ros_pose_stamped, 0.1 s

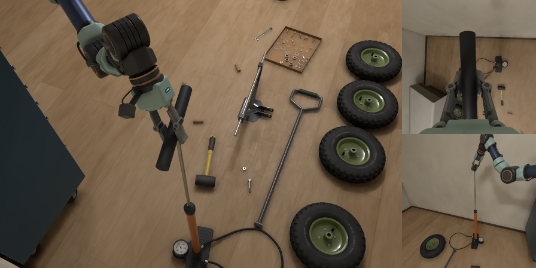R 359 585 1001, 28 48 -83, 19 -87 -45, 27. Base. Camera 718 833 1637, -50 -25 -83, -40 92 -4
pose: {position: {x: 0.3592, y: 0.5850, z: 1.0013}, orientation: {x: -0.955, y: -0.058, z: -0.160, w: 0.244}}
gripper: {position: 0.0273}
base: {forward: 0.0000, left: 0.0000, turn_left: 0.000}

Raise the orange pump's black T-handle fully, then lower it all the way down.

pose: {position: {x: 0.3586, y: 0.5857, z: 0.9953}, orientation: {x: -0.954, y: -0.058, z: -0.161, w: 0.245}}
gripper: {position: 0.0002}
